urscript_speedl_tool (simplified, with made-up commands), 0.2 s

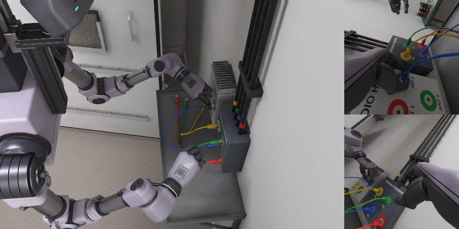R 65 937 564, 53 55 64, 30 -83 47, 13, tips 15 27 125, 22 67 126, 5 43 74, -11 40 66, -27 38 59. L 131 1000 837, 70 71 -12, -25 39 89, 13, tips 14 -28 124, 22 -67 125, 5 -44 66, -12 -42 58, -28 -40 52. Base. Camera 1211, -1 79 62, 100 1 0

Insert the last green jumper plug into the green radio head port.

right: speedl(in_tool([0.000, 0.000, 0.000, 0.00, 0.00, 0.00]), a=5)
right: rq_move(219)
right: set_thumb([0.000, 0.000, 0.000])
right: set_index([0.000, 0.000, 0.000])
right: set_middle([0.000, 0.000, 0.000])
right: set_ring([0.000, 0.000, 0.000])
right: set_little([0.000, 0.000, 0.000])
left: speedl(in_tool([0.002, 0.000, -0.009, 0.00, 0.00, 0.00]), a=5)
left: rq_move(219)
left: set_thumb([0.001, -0.006, 0.005])
left: set_index([-0.002, 0.012, 0.000])
left: set_middle([0.000, 0.004, 0.014])
left: set_ring([0.001, 0.005, 0.013])
left: set_little([0.001, 0.004, 0.014])
set_base([0.000, 0.000, 0.00])
